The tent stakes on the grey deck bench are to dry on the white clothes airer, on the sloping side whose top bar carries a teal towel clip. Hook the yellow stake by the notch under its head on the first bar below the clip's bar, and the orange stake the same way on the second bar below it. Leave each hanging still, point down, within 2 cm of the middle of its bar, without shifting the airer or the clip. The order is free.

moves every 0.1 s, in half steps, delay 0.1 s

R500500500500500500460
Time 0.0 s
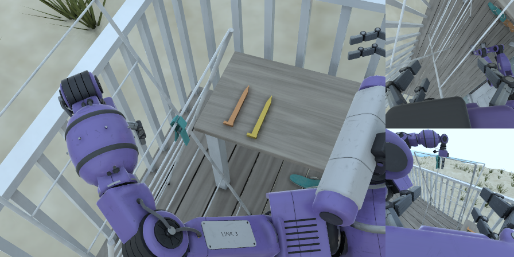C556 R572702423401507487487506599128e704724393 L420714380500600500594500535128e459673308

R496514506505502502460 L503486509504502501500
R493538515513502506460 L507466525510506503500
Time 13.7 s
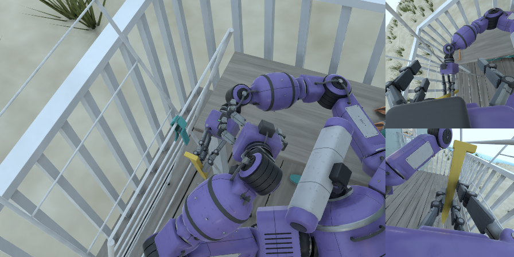C556 R466772399451517415413499550019e575787469 L506721401498551586588542477128e448745324

R468470462479500507500
R483486483
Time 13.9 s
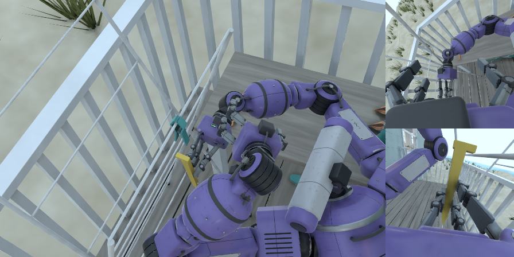C556 R461768394451508413413501550019e568791467 L506721401498551586588542477128e448745324

hold
R500500500
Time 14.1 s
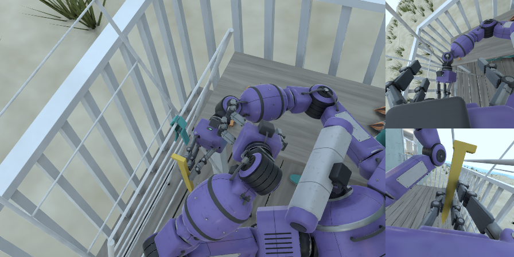C556 R458765390451501413413502549019e565793465 L506721401498551586588542477128e448745324

hold
R497500499498500501500
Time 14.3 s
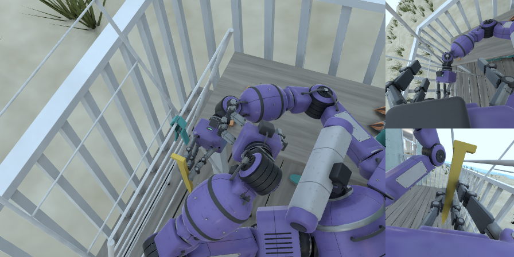C556 R458765390450501413413502550019e565793465 L506721401498551586588542477128e448745324

R482502498497500499500
R467504497497500497500
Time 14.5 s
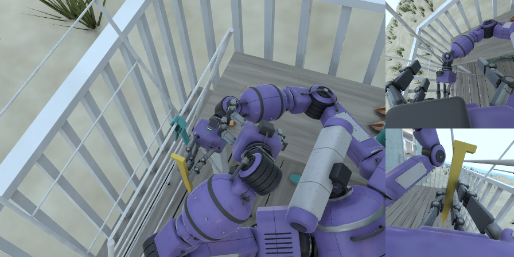C556 R457765390450500413413502550019e565794465 L506721401498551586588542477128e448745324

R469504496498500494500
R478504499498500494500
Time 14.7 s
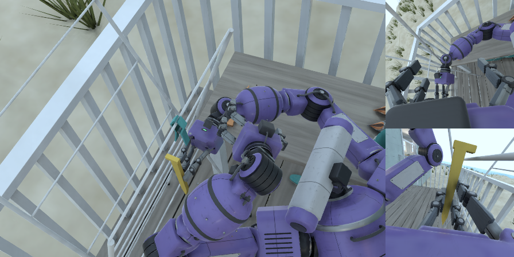C556 R454766390451500413413504549019e562794463 L506721401498551586588542477128e448745324

R488504502499500496500
R492506503499500498510
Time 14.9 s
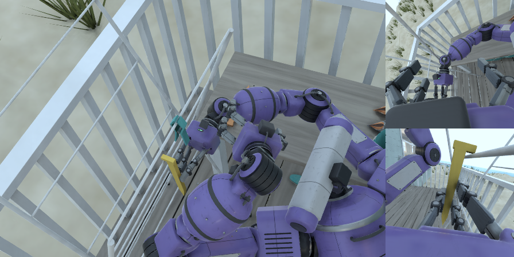C556 R452766390451501413413506549019e560793462 L506721401498551586588542477128e448745324

R496504501500500500504
hold
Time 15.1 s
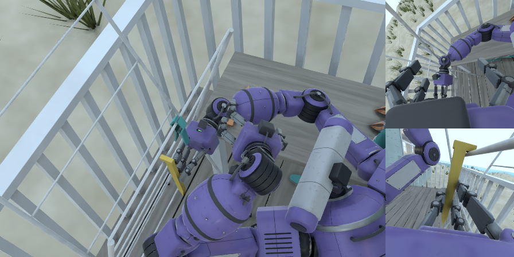C556 R451767390451501413413507549019e559793462 L506721401498551586588542477128e448745324

hold
hold
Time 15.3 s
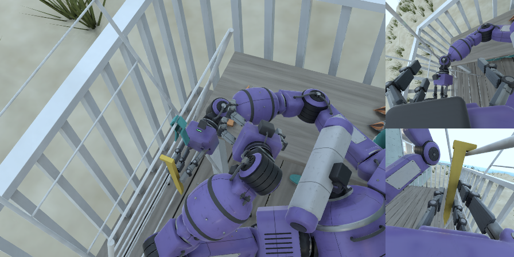C556 R451767390451501413413507549028e559794462 L506721401498551586588542477128e448745324

R495500504
R489500506
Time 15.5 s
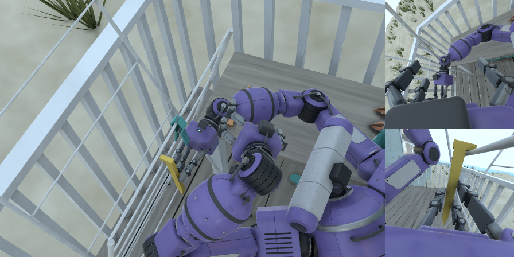C556 R451767390451501413413507549023e559794462 L506721401498551586588542477128e448745324

R487500505
R491500503
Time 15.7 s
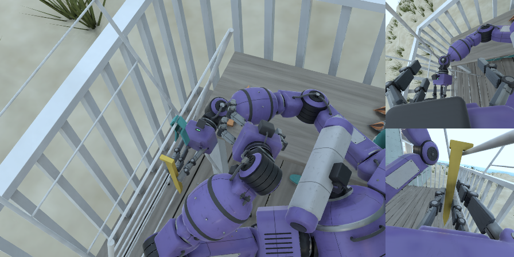C556 R449767391451501413413507549023e558794461 L506721401498551586588542477128e448745324

R494500502
hold
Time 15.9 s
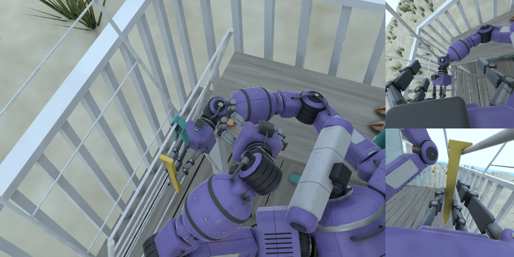C556 R449767391451501413413506549024e557794461 L506721401498551586588542477128e448745324

R502500499
R506500498500502500500
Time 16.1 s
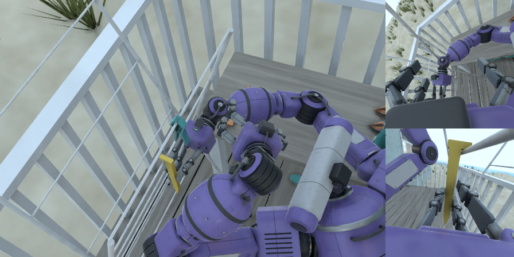C556 R448767391451501413413506549024e557794460 L506721401498551586588542477128e448745324

R502502499502502506500
R498502501503502509504
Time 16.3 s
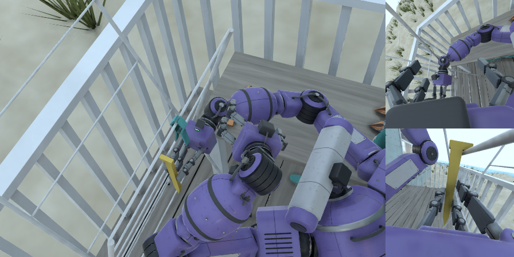C556 R449767391450501413413505550023e558794461 L506721401498551586588542477128e448745324

R492502503506502511500
R491500503506502513500
